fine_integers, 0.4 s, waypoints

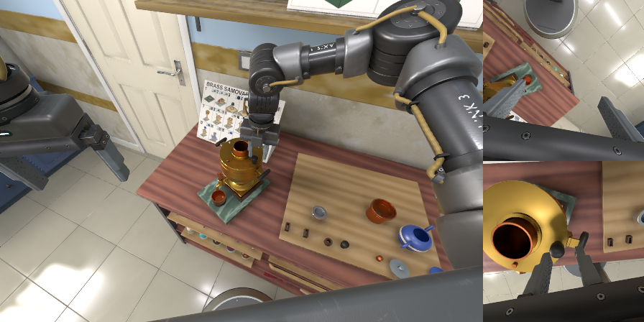R 543 -121 1064, 0 0 -100, -40 -92 0, 36. L 325 208 1301, 0 0 -100, 0 100 0, 110. Camera 127 -10 1536, 64 -9 -77, -13 -99 0
54272,-12076,106375,30743,-6463,-57,3570,32522,20817,130092,0,-31401,14,11000

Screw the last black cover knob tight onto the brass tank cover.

47881,-20429,108504,31422,-430,-61,3970,32438,20778,130143,0,-31412,4,11000
